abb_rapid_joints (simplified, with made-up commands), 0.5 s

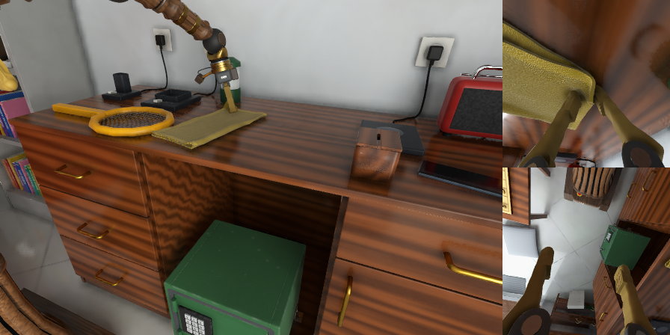R joints 116 5 76 87 116 81 -103, 428 42 977, 0 0 -100, 0 100 0, 100. L joints 106 46 -33 47 43 -51 -48, 423 724 779, 26 3 -97, -46 88 -10, 19. Torso joints 320. Camera 821 -99 1043, -32 82 -48, 93 37 1
T_ROB_R: MoveAbsJ [116.4,5.1,75.9,87.0,116.3,80.9,-103.5], v10, fine, tool0;
T_ROB_R: g_MoveTo 100.0;
T_ROB_L: MoveAbsJ [106.0,45.8,-33.4,46.9,43.5,-50.9,-47.7], v10, fine, tool0;
T_ROB_L: g_MoveTo 19.2;
Set_torso [320.3];

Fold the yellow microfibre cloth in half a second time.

T_ROB_L: MoveAbsJ [108.4,44.3,-34.1,50.3,43.2,-49.6,-47.8], v30, fine, tool0;
T_ROB_L: g_MoveTo 6.8;
